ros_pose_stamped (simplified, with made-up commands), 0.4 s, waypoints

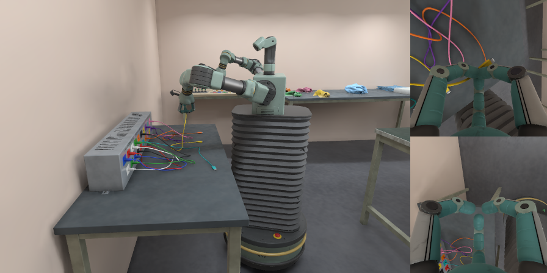R 423 -412 268, 36 -13 -93, -87 31 -38, 13, tips 0 -14 132, 12 7 132, -13 8 133. L 501 102 171, 25 -47 -85, 41 -74 53, 0, tips 0 5 133, 7 -3 134, -6 -3 134. Base. Camera 11 1543 487, 24 -92 -30, -97 -24 -2
right_pose: {position: {x: 0.4230, y: -0.4121, z: 0.2676}, orientation: {x: -0.565, y: 0.803, z: -0.158, w: 0.110}}
right_gripper: {position: 0.0130}
right_thumb: {thumb_x: 0.0000, thumb_y: -0.0144, thumb_z: 0.1322}
right_index: {index_x: 0.0123, index_y: 0.0071, index_z: 0.1324}
right_middle: {middle_x: -0.0127, middle_y: 0.0076, middle_z: 0.1327}
left_pose: {position: {x: 0.5013, y: 0.1017, z: 0.1706}, orientation: {x: 0.931, y: 0.238, z: 0.067, w: 0.270}}
left_gripper: {position: 0.0000}
left_thumb: {thumb_x: 0.0000, thumb_y: 0.0049, thumb_z: 0.1332}
left_index: {index_x: 0.0066, index_y: -0.0030, index_z: 0.1339}
left_middle: {middle_x: -0.0062, middle_y: -0.0030, middle_z: 0.1337}
base: {forward: 0.0000, left: 0.0000, turn_left: 0.000}

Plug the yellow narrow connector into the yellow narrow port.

right_pose: {position: {x: 0.4225, y: -0.4119, z: 0.2677}, orientation: {x: -0.566, y: 0.801, z: -0.160, w: 0.112}}
right_gripper: {position: 0.0127}
right_thumb: {thumb_x: 0.0000, thumb_y: -0.0140, thumb_z: 0.1314}
right_index: {index_x: 0.0121, index_y: 0.0068, index_z: 0.1324}
right_middle: {middle_x: -0.0124, middle_y: 0.0077, middle_z: 0.1328}
left_pose: {position: {x: 0.5484, y: 0.1112, z: 0.1582}, orientation: {x: 0.875, y: 0.395, z: 0.113, w: 0.256}}
left_gripper: {position: 0.0242}
left_thumb: {thumb_x: 0.0000, thumb_y: -0.0146, thumb_z: 0.1154}
left_index: {index_x: -0.0201, index_y: 0.0116, index_z: 0.1047}
left_middle: {middle_x: 0.0198, middle_y: 0.0115, middle_z: 0.1051}
base: {forward: 0.0000, left: 0.0002, turn_left: 0.000}
